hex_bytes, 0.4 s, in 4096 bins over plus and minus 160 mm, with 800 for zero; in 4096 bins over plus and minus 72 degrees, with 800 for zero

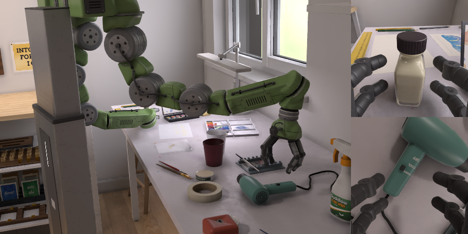R 302 546 1320, -15 99 -3, -75 -10 65, 60, tips 18 -38 147, 18 37 147, -18 38 146, -18 -38 146. L -178 606 2220, -7 17 98, 100 0 7, 57, tips 19 37 146, 18 -37 146, -18 -37 146, -18 37 147. Base. Camera 649, -1 27 96, 100 5 0

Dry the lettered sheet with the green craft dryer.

8B07FC8A584C76AAB785D8008008008008008008008008008008008008008008008008008008A7800800800800800800800800800800800800800800800
